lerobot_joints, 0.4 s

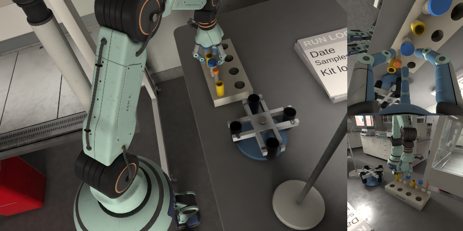R joints -52 30 93 -7 54 52, 320 419 149, 0 -1 -100, 100 7 0, 46, tips 0 -31 147, 27 15 147, -27 15 147. Torso joints 292. Base. Camera 242 -296 874, -11 57 -82, 97 -13 -22
{"j1.pos": -52.3, "j2.pos": 29.9, "j3.pos": 92.6, "j4.pos": -7.1, "j5.pos": 53.9, "j6.pos": 52.4, "grip.pos": 32, "thumb_x.pos": 0.0, "thumb_y.pos": -30.9, "thumb_z.pos": 147.0, "index_x.pos": 26.8, "index_y.pos": 15.5, "index_z.pos": 147.0, "middle_x.pos": -26.6, "middle_y.pos": 15.4, "middle_z.pos": 146.6, "t1.pos": 291.6, "forward.pos": 0.0, "left.pos": 0.0, "turn_left.pos": 0.0}

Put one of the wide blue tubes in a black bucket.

{"j1.pos": -52.9, "j2.pos": 31.1, "j3.pos": 90.9, "j4.pos": -6.5, "j5.pos": 54.2, "j6.pos": 51.3, "grip.pos": 32, "thumb_x.pos": 0.0, "thumb_y.pos": -30.9, "thumb_z.pos": 147.0, "index_x.pos": 27.5, "index_y.pos": 15.7, "index_z.pos": 147.1, "middle_x.pos": -26.6, "middle_y.pos": 15.5, "middle_z.pos": 146.5, "t1.pos": 291.6, "forward.pos": 0.0, "left.pos": 0.0, "turn_left.pos": 0.0}
